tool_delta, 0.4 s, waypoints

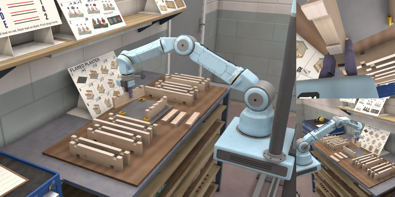R -94 679 1660, 10 99 -6, 73 -11 -67, 16. Base. Camera 795, 0 39 92, 100 0 0

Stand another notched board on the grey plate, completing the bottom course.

R550468537499502473484 B500500500
